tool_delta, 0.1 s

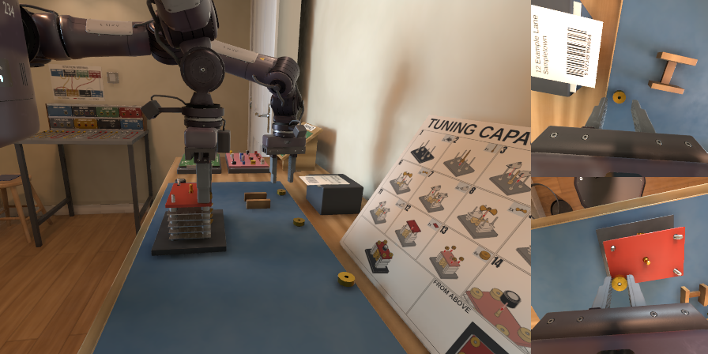R -103 183 499, 0 100 0, -9 0 100, 24. L 56 237 787, 0 100 -1, -96 0 -29, 40. Base. Camera 1148, 1 29 96, 100 -4 0

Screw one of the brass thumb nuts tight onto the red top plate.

R500500501500500558476 L500500500 B500500500
